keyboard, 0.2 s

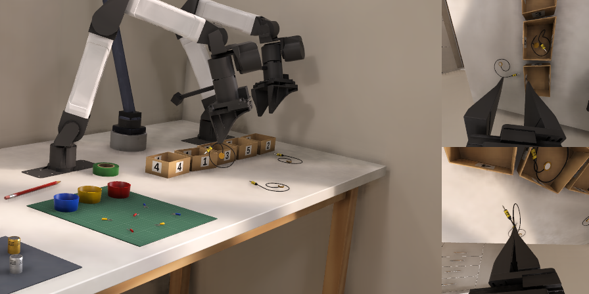R 31 371 1755, 31 95 -2, 19 -4 98, 0. L 158 346 2067, 16 92 -35, -58 37 72, 45. Camera 471, 2 22 98, 100 -9 0

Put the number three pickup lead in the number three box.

R> d1 r24 w35 i1 q3 l1
